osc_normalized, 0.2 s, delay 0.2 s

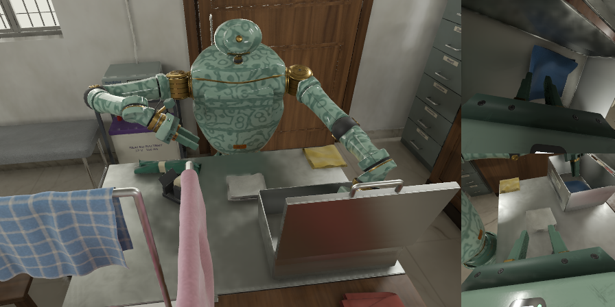R 482 -158 196, 7 82 -57, 99 1 14, 40. L 750 260 60, 29 -38 -88, 7 -91 41, 25. Base. Camera 1332 -43 769, -81 0 -59, 2 100 -3

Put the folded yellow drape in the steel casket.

[0.000, 0.000, 0.000, 0.000, 0.000, 0.000, 0.27, -0.027, 0.016, 0.155, 0.000, 0.000, 0.000, 0.44, 0.000, 0.000, 0.000]
